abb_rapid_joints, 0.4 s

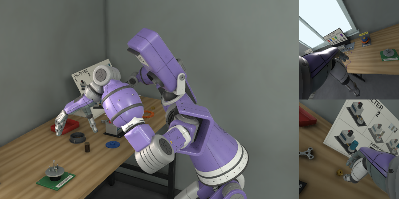R joints 94 108 -87 83 91 -32 16, 339 -695 56, 0 0 -100, 81 -59 0, 29, tips 15 25 124, 24 69 126, 6 69 126, -10 40 66. L joints 135 67 -55 108 86 -105 38, 463 308 380, 0 0 -100, -100 0 0, 96, tips 15 12 123, 21 -106 124, 4 -106 125, -13 -107 122. Torso joints 359. Base. Camera 297 1460 933, -6 -93 -36, -100 6 1
T_ROB_R: MoveAbsJ [93.8,107.8,-87.2,83.1,90.8,-31.7,16.5], vmax, fine, tool0;
T_ROB_R: g_MoveTo 29.1;
T_ROB_R: Set_thumb [14.9,24.8,124.3];
T_ROB_R: Set_index [23.5,69.0,125.5];
T_ROB_R: Set_middle [6.4,68.9,125.7];
T_ROB_R: Set_ring [-10.3,40.4,65.9];
T_ROB_L: MoveAbsJ [135.2,67.2,-55.1,108.2,85.7,-105.2,37.8], vmax, fine, tool0;
T_ROB_L: g_MoveTo 96.0;
T_ROB_L: Set_thumb [15.1,12.0,123.1];
T_ROB_L: Set_index [21.1,-105.7,124.2];
T_ROB_L: Set_middle [4.0,-106.2,125.3];
T_ROB_L: Set_ring [-12.5,-106.9,121.5];
Set_torso [359.4];
Set_base [0.0,0.0,0.0];

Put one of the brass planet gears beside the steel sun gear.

T_ROB_R: MoveAbsJ [90.9,105.2,-89.9,83.9,84.5,-26.7,25.7], vmax, fine, tool0;
T_ROB_R: g_MoveTo 37.4;
T_ROB_R: Set_thumb [15.0,20.6,124.2];
T_ROB_R: Set_index [23.5,73.0,125.5];
T_ROB_R: Set_middle [6.4,73.3,125.8];
T_ROB_R: Set_ring [-10.3,40.4,66.0];
